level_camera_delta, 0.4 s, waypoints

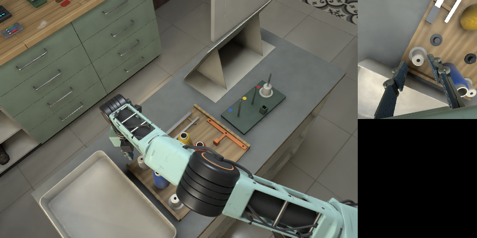R -221 879 417, 0 100 1, 100 0 -2, 50. Base. Camera 968, -8 84 53, 100 9 0

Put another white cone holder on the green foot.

R502543499500500500500 B500500500
